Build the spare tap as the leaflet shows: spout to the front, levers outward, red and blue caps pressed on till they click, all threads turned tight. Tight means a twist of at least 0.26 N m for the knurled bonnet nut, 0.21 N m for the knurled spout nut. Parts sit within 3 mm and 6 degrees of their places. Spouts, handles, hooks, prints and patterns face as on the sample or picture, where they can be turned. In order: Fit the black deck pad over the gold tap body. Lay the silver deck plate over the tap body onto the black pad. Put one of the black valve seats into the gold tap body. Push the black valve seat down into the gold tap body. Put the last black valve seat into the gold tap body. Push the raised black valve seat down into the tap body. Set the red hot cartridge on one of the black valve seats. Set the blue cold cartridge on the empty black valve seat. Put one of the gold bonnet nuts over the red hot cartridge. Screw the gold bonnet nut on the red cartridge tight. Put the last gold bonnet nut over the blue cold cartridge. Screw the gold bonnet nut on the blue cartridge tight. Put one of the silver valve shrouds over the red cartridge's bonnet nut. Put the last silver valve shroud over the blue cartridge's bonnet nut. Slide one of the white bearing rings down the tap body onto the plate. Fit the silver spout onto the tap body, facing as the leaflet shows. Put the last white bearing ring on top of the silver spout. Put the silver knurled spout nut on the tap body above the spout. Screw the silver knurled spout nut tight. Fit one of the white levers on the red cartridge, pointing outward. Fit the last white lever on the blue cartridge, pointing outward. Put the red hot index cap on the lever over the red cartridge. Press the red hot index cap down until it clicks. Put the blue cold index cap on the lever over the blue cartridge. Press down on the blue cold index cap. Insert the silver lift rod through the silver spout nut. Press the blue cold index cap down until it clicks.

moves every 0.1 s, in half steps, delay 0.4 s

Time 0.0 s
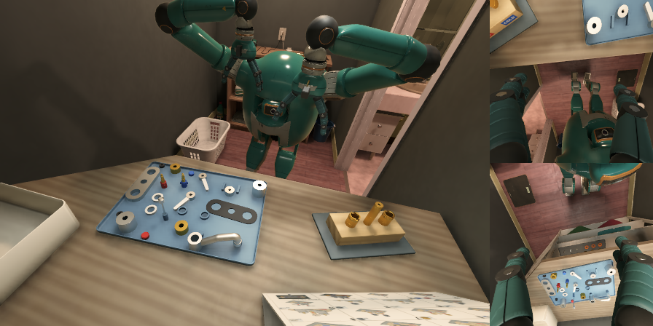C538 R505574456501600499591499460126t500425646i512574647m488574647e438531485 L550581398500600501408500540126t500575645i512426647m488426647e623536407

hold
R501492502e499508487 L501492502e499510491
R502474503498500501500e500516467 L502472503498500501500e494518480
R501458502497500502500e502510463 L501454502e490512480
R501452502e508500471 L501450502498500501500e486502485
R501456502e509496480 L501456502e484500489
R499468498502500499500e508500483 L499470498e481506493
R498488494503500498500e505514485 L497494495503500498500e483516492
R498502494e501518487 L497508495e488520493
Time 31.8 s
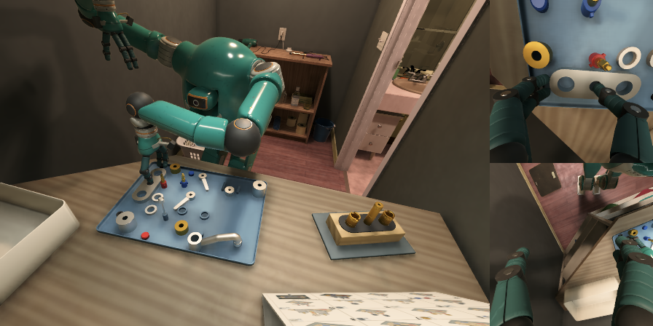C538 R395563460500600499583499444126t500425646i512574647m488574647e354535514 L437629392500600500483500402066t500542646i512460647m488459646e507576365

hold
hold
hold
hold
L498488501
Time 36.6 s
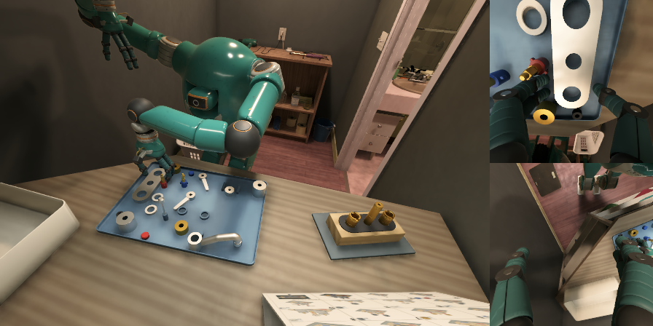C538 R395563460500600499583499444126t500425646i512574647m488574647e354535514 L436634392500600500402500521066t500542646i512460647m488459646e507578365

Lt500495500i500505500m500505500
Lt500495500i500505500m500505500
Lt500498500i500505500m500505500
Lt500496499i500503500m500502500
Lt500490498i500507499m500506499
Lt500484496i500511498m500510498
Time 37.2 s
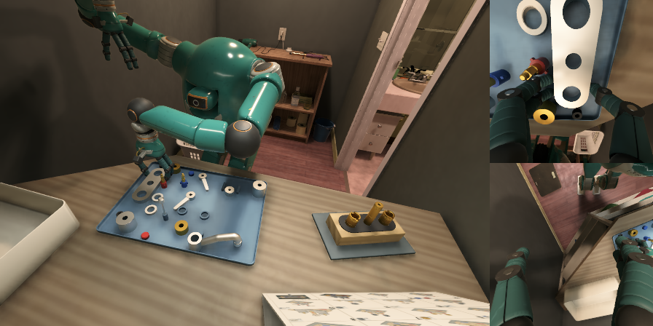C538 R395563460500600499583499444126t500425646i512574647m488574647e354535514 L436634392500600500402500521052t500535646i512466647m488466646e507578365

Lt500483496i500512497m500511498
L500494500t500483496i500513497m500513497
L498488501
L498480501
L500474500i500513497
L502474499
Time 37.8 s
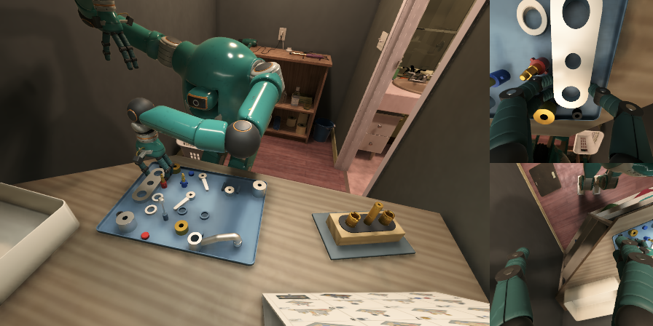C538 R395563460500600499583499444126t500425646i512574647m488574647e354535514 L436634392500600500402500521048t500533645i512468647m488468647e507578365

L500480500
L500490500
hold
hold
hold
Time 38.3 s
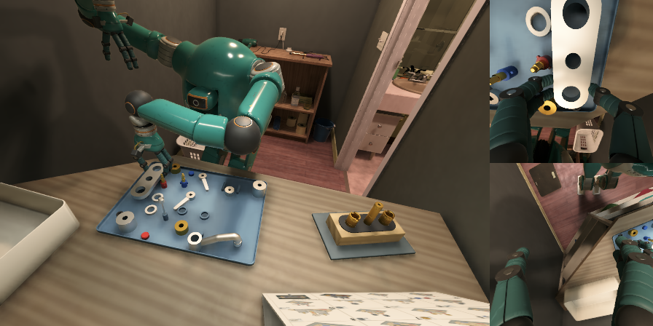C538 R395563460500600499583499444126t500425646i512574647m488574647e354535514 L436629392500600500402500521048t500533645i512468647m488468646e506575365

hold
L500476500
L503452498500498500500
L519436493500488500500
L542436487500478500500
L571454478500470500500
L595474467500466500500
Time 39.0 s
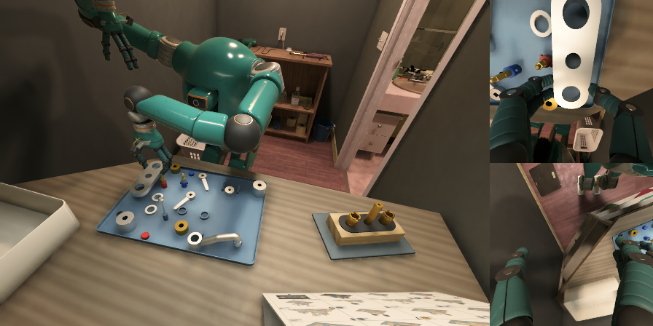C538 R395563459500600499583499444126t500425646i512574647m488574647e354535514 L436624392500600500402500520048t500533645i512468647m488468646e506573365

L606486465501464497500
L608486464501464497500
L606486465502464499500
L606486465502464499500e618470522
L606486465499464498500e616462533
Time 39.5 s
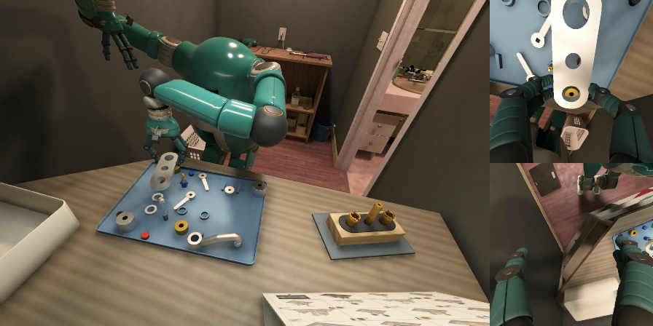C538 R395563459501600499583499444126t500425646i512574647m488574647e354535514 L454612386500600500400500496048t500533645i512468647m488468646e521566362

L606484465499464498500e612458545
L606484465501462497500
L606486465501464497500
L606486465499464498500
L605484464499464498500
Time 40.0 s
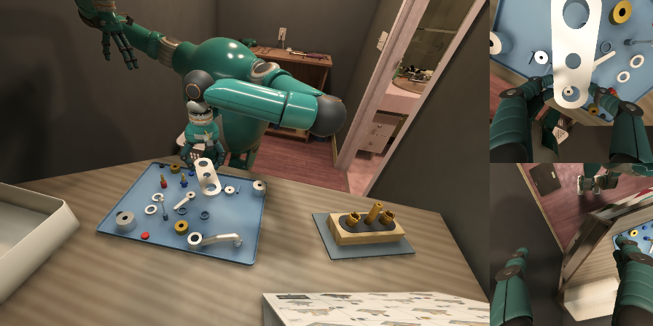C538 R395563459501600499583499444126t500425646i512574647m488574647e354535514 L483609376500600500407500462048t500533645i512468647m488468646e554559366

L606484465499464498500
L606484465499464498500
L606484465499464498500
L606486465499464498500
L606486465501462497500e522468564
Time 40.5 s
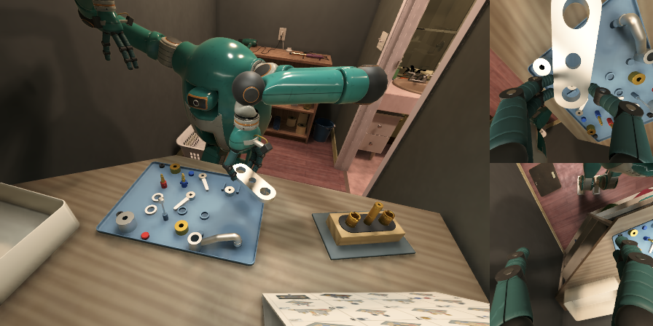C538 R395563460501600499583499444126t500425646i512574647m488574647e354535514 L512605367501600501426501433048t500533645i512468647m488468646e581546385

L606484465501462497500e517478553
L606484465498464497500
L606484465498464497500
L606486465499464498500
L606486465499464498500
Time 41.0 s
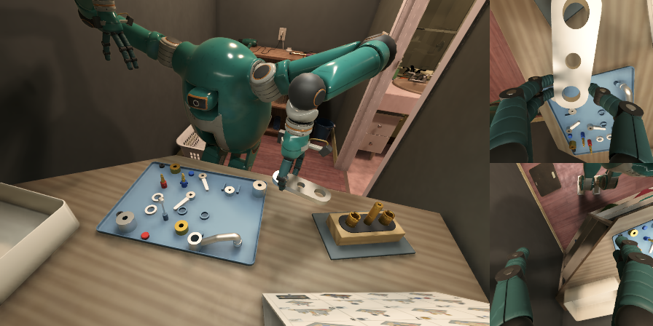C538 R395563460501600499583499444126t500425646i512574647m488574647e354535514 L541601357502600501454502411048t500533645i512468647m488468646e592533407

L604486466498464497500
L598488468498466497500e502504499
L583502473499470498500
L563518479499476498500
L537526488499482498500
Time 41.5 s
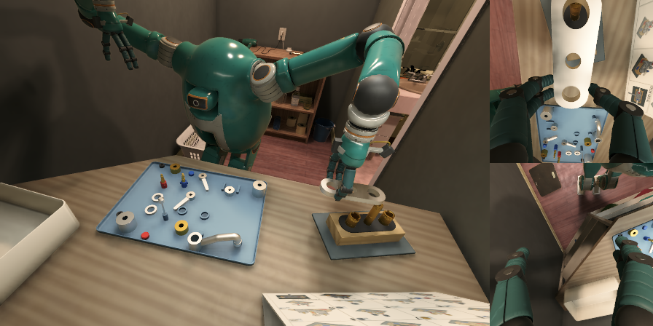C538 R395563460501600499583499444126t500425646i512574647m488574647e354535514 L570597347503600501487502401048t500533645i512468647m488468646e594528416

L513526494499490498500
L502516499499496498500
L498506501
hold
hold
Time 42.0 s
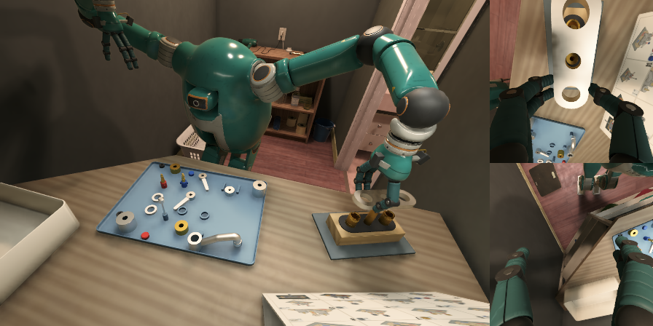C538 R395563459500600499583499444126t500425646i512574647m488574647e354535514 L587600342503600501510501401048t500533645i512468647m488468646e594529415

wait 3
L501506502
L501510502
L498510501
L497506499
L500504500
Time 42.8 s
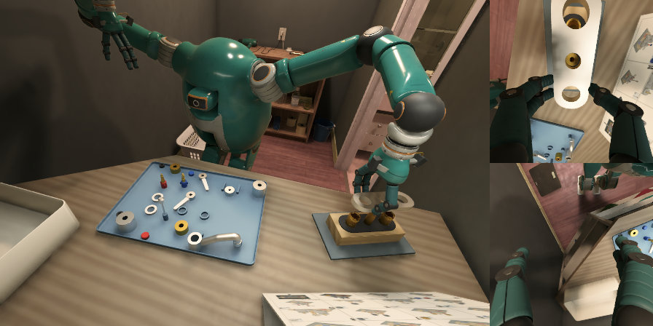C538 R395563459500600499583499444126t500425646i512574647m488574647e354535514 L587602342504600501511501401048t500533645i512468647m488468646e594529414

L500504500
L500502500
hold
hold
hold
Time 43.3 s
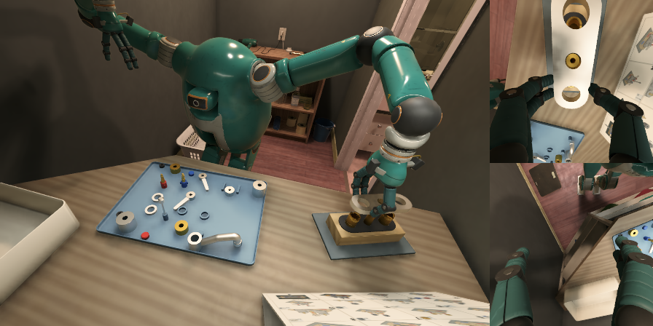C538 R395563459500600499583499444126t500425646i512574647m488574647e354535514 L587604342504600501511501401048t500533645i512468647m488468646e594529414

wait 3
L500512500500498500500
L500524500
L500530500
L500528500
L498528501
L498526501
L500518500
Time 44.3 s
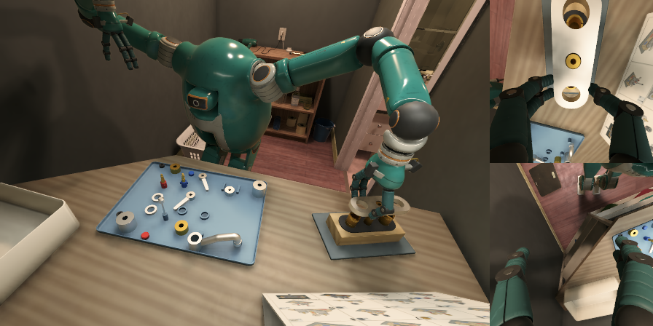C538 R395563460500600499583499444126t500425646i512574647m488574647e354535514 L587607342504600501512501401048t500533645i512468647m488468646e593530414

L500508500
L500504500
L500504500
hold
hold
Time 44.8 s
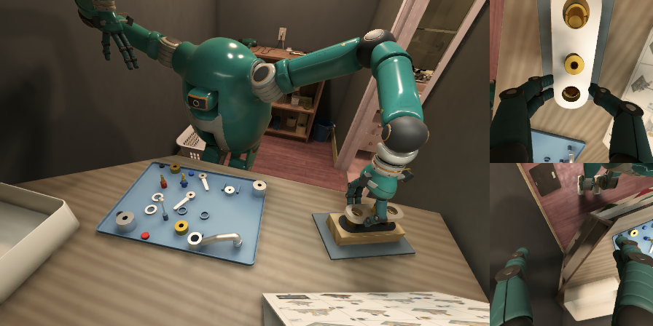C538 R395563459500600499583499444126t500425646i512574647m488574647e354535514 L587614342504600501512501401048t500533645i512468647m488468646e593531412

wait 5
L501508502
L501518502500502500500
L500524500
L500524500
L500522500
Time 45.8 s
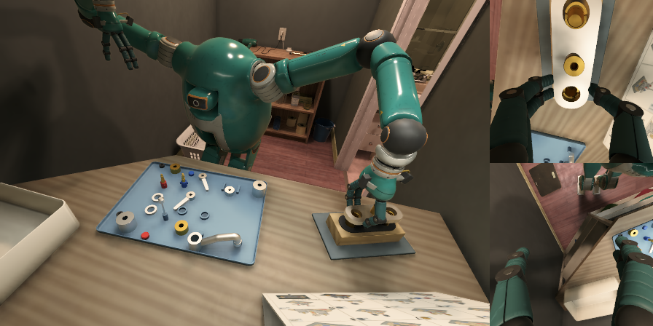C538 R395563459500600499583499444126t500425646i512574647m488574647e354535514 L587615342504600501512501401048t500533645i512468647m488468646e593531412

L500520500
L500514500
L500508500
hold
hold
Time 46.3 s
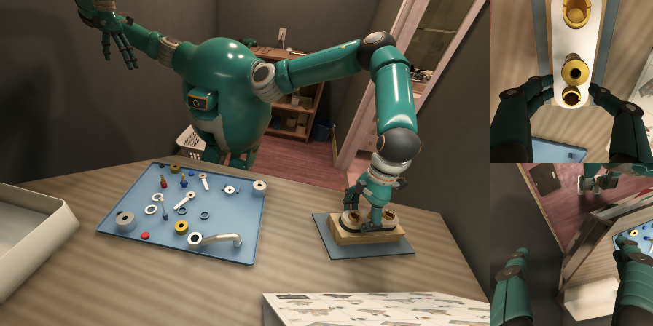C538 R395563459500600499583499444126t500425646i512574647m488574647e354535514 L587621342504600501511501401048t500533645i512468647m488468646e593532410

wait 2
Lt500488498i500510498m500509499
Lt500496499i500504499m500503499
Lt500501500i500499500m500499500
Lt500502500i500498500m500498500
Lt500503500i500497500m500497500
Lt500504500i500496500m500496500
Lt500505500i500495500m500495500
L500498500t500503500
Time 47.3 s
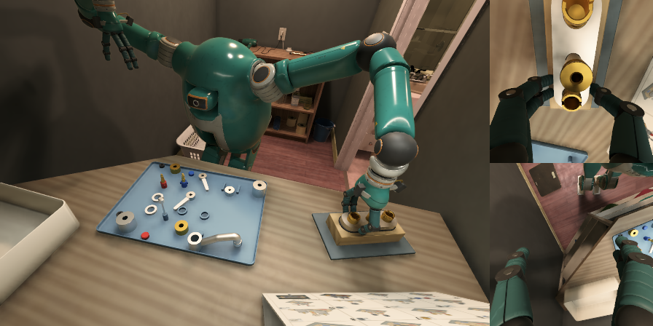C538 R395563460501600499583499444126t500425646i512574647m488574647e354535514 L587622342504600501511501401051t500535645i512467647m488467646e593532409

hold
hold
hold
hold
L500480500
L500456500t500496500i500504500m500504500
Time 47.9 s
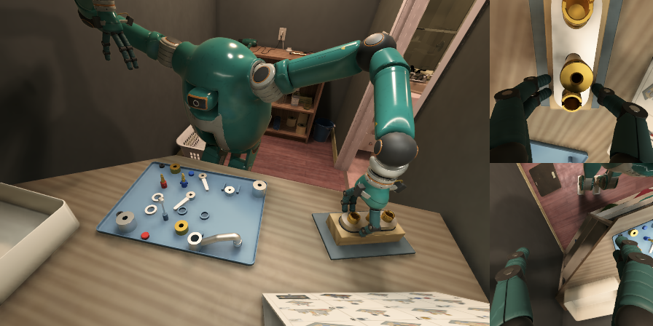C538 R395563460500600499583499444126t500425646i512574647m488574647e354535514 L587623342504600501511501401062t500540645i512461647m488461646e593532409

L500432500t500488500i500512500m500512500e506492520
L497418499t500488500i500512500e507492522
L484414501t500488500i500512500m500512500
L462422503500502500500t500498500i500501500m500501500
L431456504501506502500t500494499i500505499m500504500
L405488504501506502500t500496500i500505500m500504500
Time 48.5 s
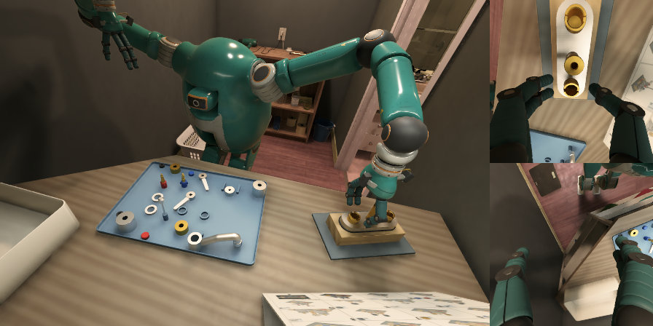C538 R395563460500600499583499444126t500425646i512574647m488574647e354535514 L587611342504600501511501401048t500533646i512468647m488468646e593531412

L393506504501506502500i500505500
L393508504500506500500t500499500i500501500m500500501
L393508504500506500500t500494498i500504499m500504499
L392508505501506502500t500499500i500501500m500502500
L393508504501506502500t500496499i500503499m500504499
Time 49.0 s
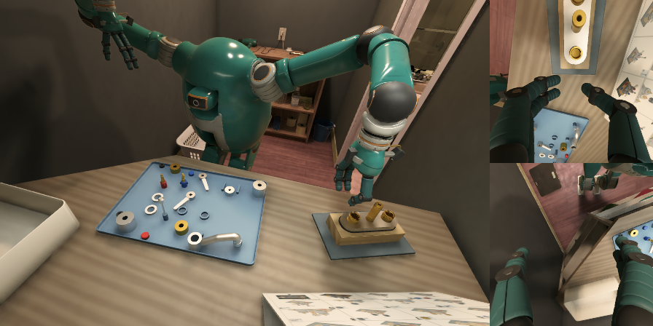C538 R395563460500600499583499444126t500425646i512574647m488574647e354535514 L570599343503600501507501400030t500523645i512477646m488476646e593529413

L393506504499506503500t500502501i500499500m500500501
L393506504499506503500
L393506507501506502500i500499501
L393508504501506502500e455550429
L393508504498506501500
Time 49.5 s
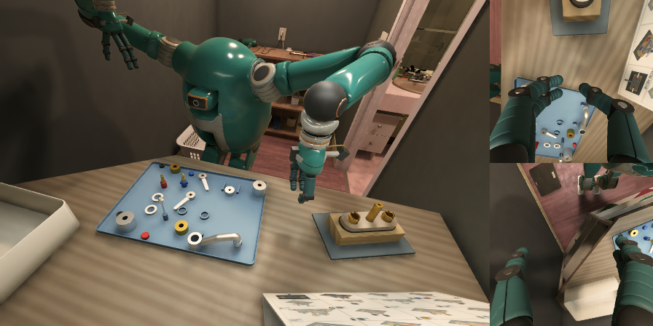C538 R395563460500600499583499444126t500425646i512574647m488574647e354535514 L541601345503600501501501400023t500520645i512480646m488480646e590535401

L392506505498508501500
L394508506501506502500
L394506506501506502500
L394506506500506500500
L393508504498506501500
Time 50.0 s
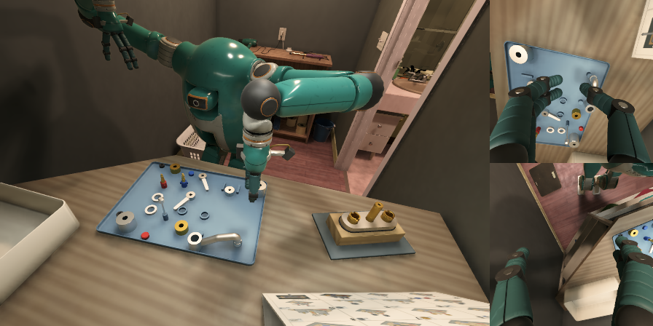C538 R395563459500600499583499444126t500425646i512574647m488574647e354535514 L511602346503600500495500400026t500521645i512479647m488478647e578549382

L393508504499506503500
L394506506501506502500
L394506506500506500500
L394508506498506501500
L394508506499506503500
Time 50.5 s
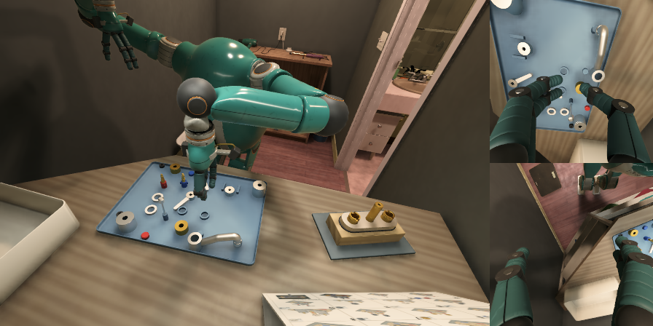C538 R395563459500600499583499444126t500425646i512574647m488574647e354535514 L482604348502600500489501401026t500521645i512479647m488479647e555559367

L393506504499508503500
L393506504498508501500
L393506507498506501500
L394508506499506503500
L405524504499506503500
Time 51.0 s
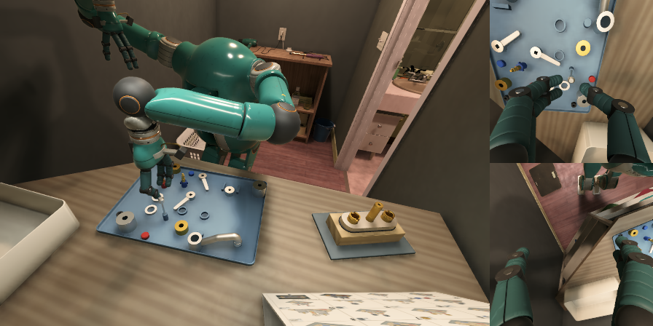C538 R395563460500600499583499444126t500425646i512574647m488574647e354535514 L453606349501600501484501401026t500521645i512479647m488479647e527563361

L421542503498506501500
L453558501
L484568501
L502560499
L502542499
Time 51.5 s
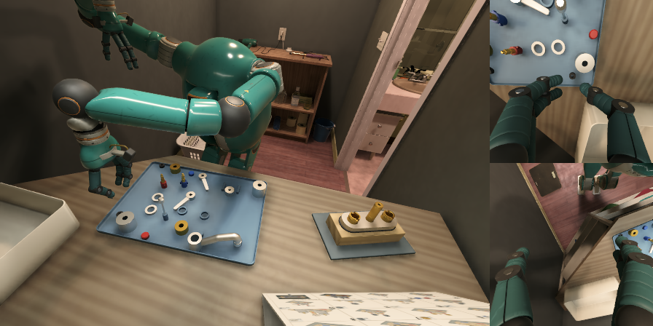C538 R395563460500600499583499444126t500425646i512574647m488574647e354535514 L426610351501600501477501403026t500521645i512479647m488479647e499564366

L500522500
hold
hold
hold
hold
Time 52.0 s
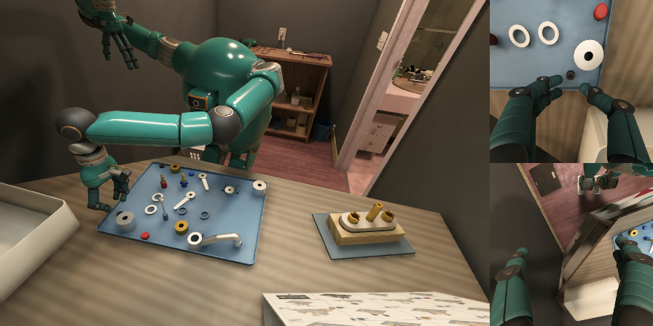C538 R395563459500600499583499444126t500425646i512574647m488574647e354535514 L422624351500600500477500403026t500521645i512479647m488479647e494571369

hold
L497514502
L495530503
L497542502
L498540501
L498534501
L498522501
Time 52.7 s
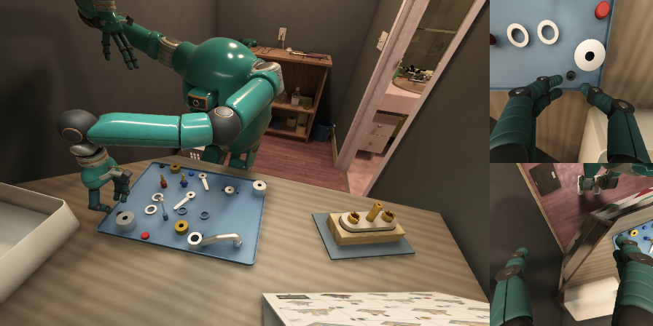C538 R395563460500600499583499444126t500425646i512574647m488574647e354535514 L421626351500600500477500403026t500521645i512479647m488479647e494572369

L500512500500502500500
hold
L500506500500500500500
hold
hold
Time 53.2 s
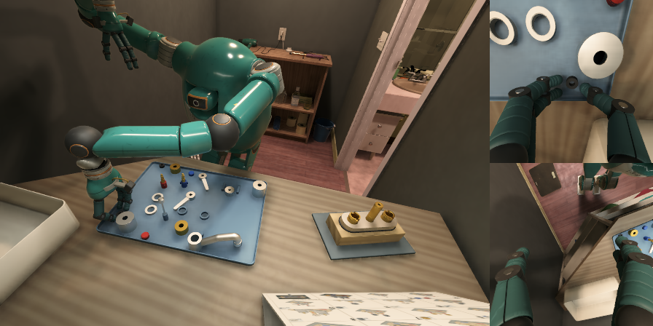C538 R395563460500600499583499444126t500425646i512574647m488574647e354535514 L421635351500600500477500403026t500521645i512479647m488479647e493576369

L500502500
L500500500t500496500i500504500m500504500
Lt500495500i500505500m500505500
Li500505500m500505500
L502500499t500495500i500505500m500506500
Lt500495500i500505500m500506500
Lt500498500i500505500m500506500
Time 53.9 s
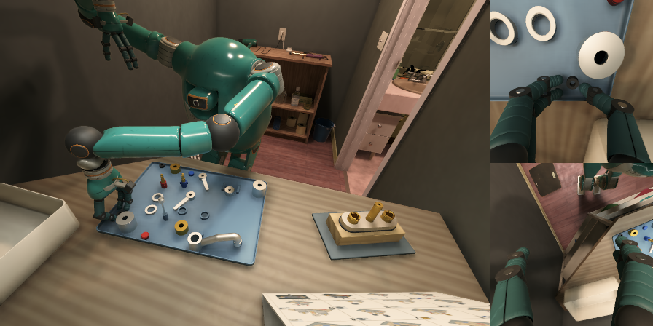C538 R395563460501600499583499444126t500425646i512574647m488574647e354535514 L421635352500600500476500403022t500520645i512481647m488480647e493576369

Lt500501500i500500499m500506500
Li500500499m500506499
Lm500506499
Lt500498500i500501500m500501500
Lt500495498i500504499m500501499
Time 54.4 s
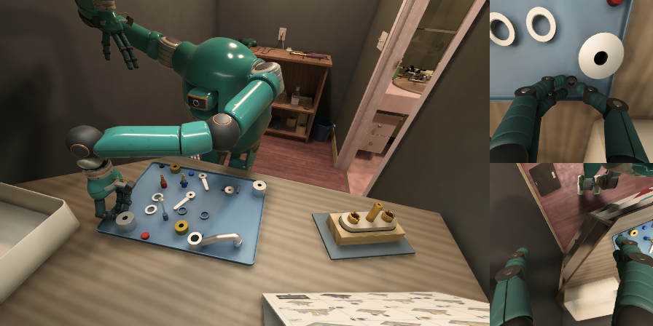C538 R395562460500600499583499444126t500425646i512574647m488574647e354535514 L421635352500600500476500403012t500515646i512485648m488488647e494576369

Lt500493498i500505499m500502499
L500498500t500495498i500505498
L500494500i500506498m500502499
L500490500i500507498
L500482500
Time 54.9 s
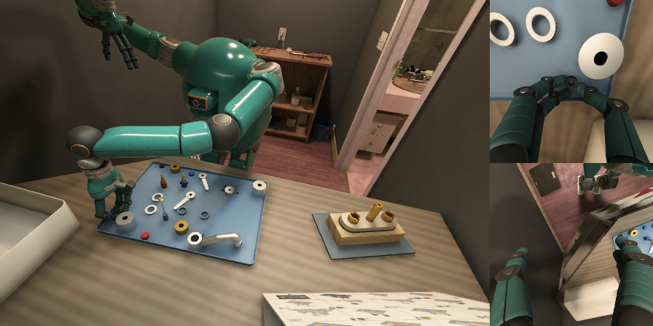C538 R395563460500600499583499444126t500425646i512574647m488574647e354535514 L421635352500600500476500403009t500515645i512485647m488493646e494576369

L499474498
L499474498
L500480500
hold
hold
